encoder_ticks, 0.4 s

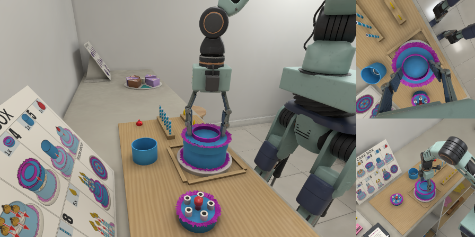R joints -35 41 -38 116 42 37 78, 460 26 114, 0 0 -100, -94 34 0, 83. Torso joints 427. Base. Camera 708 508 383, -29 -87 -40, -95 31 2
1653,2510,1613,3373,2522,2474,2939,83,427,0,0,2048

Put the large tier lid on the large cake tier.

1664,2521,1627,3373,2535,2461,2928,79,427,0,0,2048
